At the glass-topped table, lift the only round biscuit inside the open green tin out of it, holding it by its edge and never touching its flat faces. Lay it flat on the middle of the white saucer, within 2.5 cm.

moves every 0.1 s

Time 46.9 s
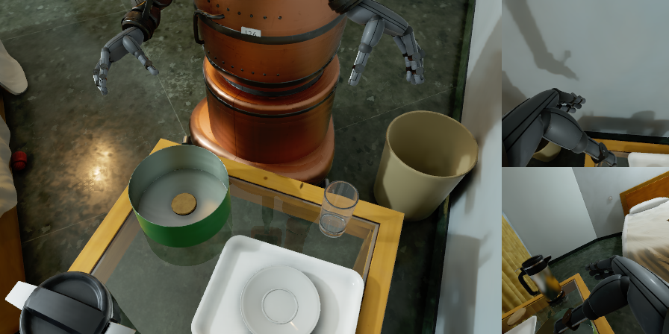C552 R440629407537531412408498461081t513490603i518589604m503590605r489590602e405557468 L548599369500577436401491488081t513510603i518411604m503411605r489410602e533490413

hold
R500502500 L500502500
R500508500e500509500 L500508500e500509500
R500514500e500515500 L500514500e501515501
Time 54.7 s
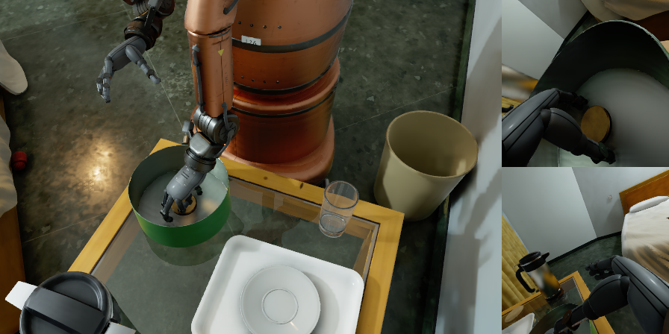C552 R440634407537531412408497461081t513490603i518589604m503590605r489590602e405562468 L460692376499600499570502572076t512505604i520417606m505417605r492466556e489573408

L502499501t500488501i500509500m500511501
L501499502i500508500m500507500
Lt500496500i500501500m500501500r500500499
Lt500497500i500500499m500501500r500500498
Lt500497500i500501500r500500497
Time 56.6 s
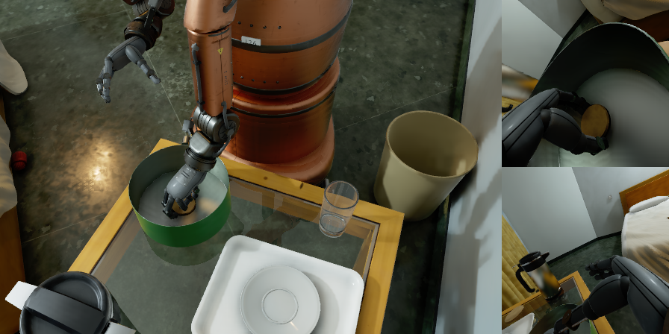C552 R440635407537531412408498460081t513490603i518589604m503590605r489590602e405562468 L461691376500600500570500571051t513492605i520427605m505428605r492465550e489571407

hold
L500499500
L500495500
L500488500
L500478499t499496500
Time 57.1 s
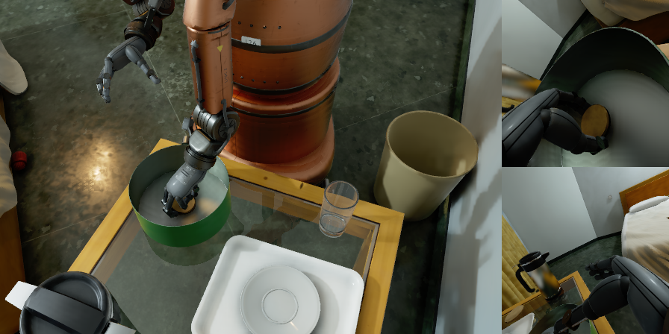C552 R440635407537531412408498460081t513490603i518589604m503590605r489590602e405562468 L461689376500600500570500572050t513491605i520428605m505429605r492465550e489569407

L500470500t499498500i500501500
L500461500m500501500r500500501
L500455499t500499500r500500502
L503455496
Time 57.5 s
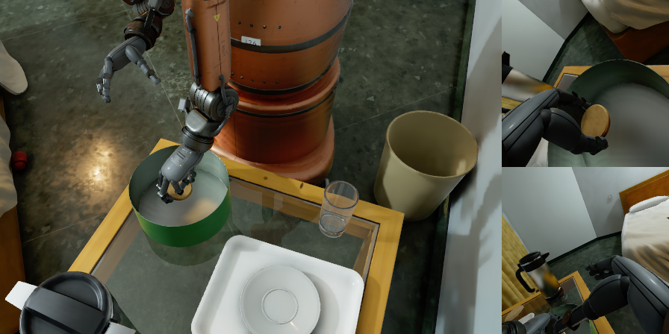C552 R440635407537531412408498460081t513490603i518589604m503590605r489590602e405562468 L461673376500600500570500571050t512491605i520428605m505429605r492465551e489553406

L506460493t500500499i500499500r500500502
L509474489i500500499
L511487488t500499500i500501500
L508496492t500498500
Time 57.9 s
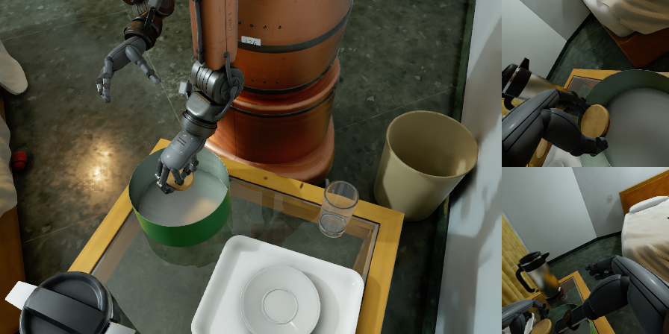C552 R440635407537531412408498460081t513490603i518589604m503590605r489590602e405562468 L464661372500600500570500571050t512492604i520428605m505429605r492465553e494542404

Lr500501501
hold
Lt500499500
L501500499
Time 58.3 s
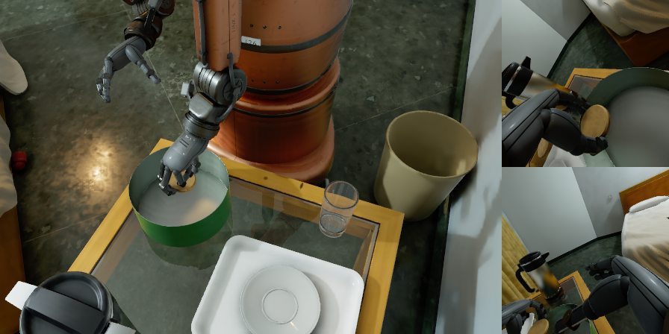C552 R440635407537531412408498460081t513490603i518589604m503590605r489590602e405562468 L465661371500600500570500571050t512491604i520429605m505429605r492466554e494542403

L507500493500498500500
L515500485500496500500e507501494
L524501475500495500500r500500501
L531501467500493500500
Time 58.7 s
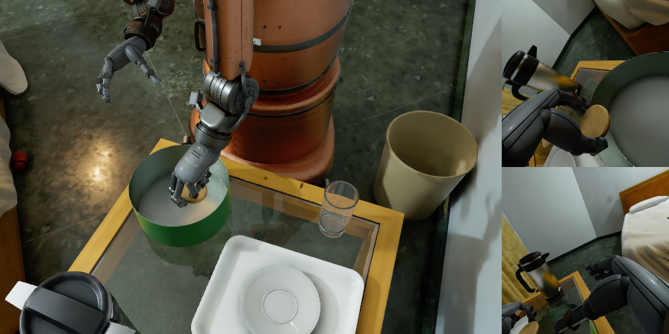C552 R440635407537531412408498460081t513490603i518589604m503590605r489590602e405562468 L472661363500600500566500575050t512491604i520429605m505429605r492466554e498542400

L535501463500492500500
L536501462500492500500
L536501462500492500500
L536501462499492500500
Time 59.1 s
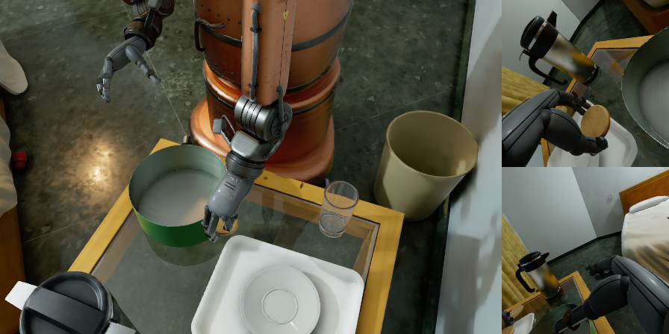C552 R440635407537531412408498460081t513490603i518589604m503590605r489590602e405562468 L487662346500600500556500583050t512491604i520429605m505429605r492466555e511545391

L536501463499493500500
L535503463500493500500
L534507465500493500500
L531513468500493500500
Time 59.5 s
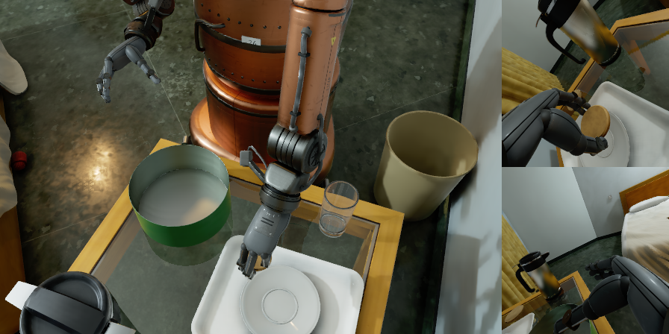C552 R440635407537531412408498460081t513490603i518589604m503590605r489590602e405562468 L501664329500600500547500588050t512491604i520429605m505430605r492466555e525550385

L526520472500495500500
L522526477500496500500
L517531483
L512533488499499500500
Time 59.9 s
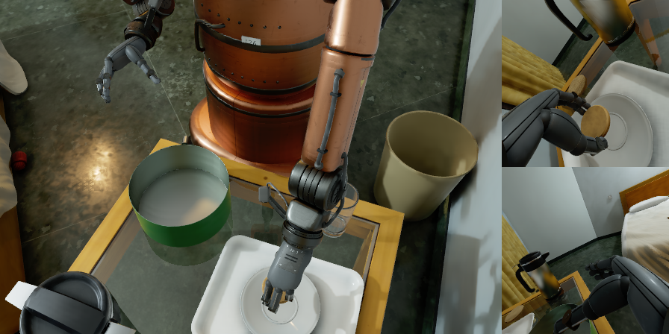C552 R440635407537531412408498460081t513490603i518589604m503590605r489590602e405562468 L509675321500600501543499590050t512491604i520429605m505430605r492466555e536566383

L508529492
L505522495
L503511497
hold
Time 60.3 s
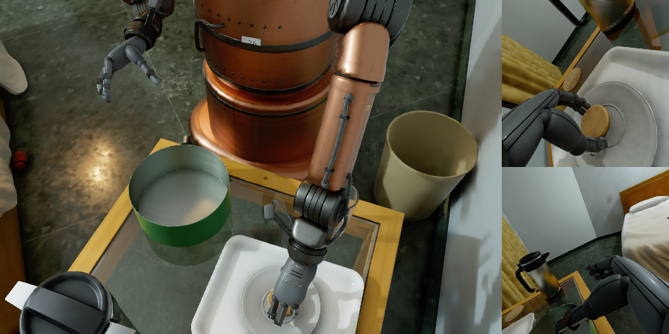C552 R440635407537531412408498460081t513490603i518589604m503590605r489590602e405562468 L511684318500600500542500591050t512491604i520429605m505430605r492466555e540579385

hold
hold
hold
L497506500
L496512500
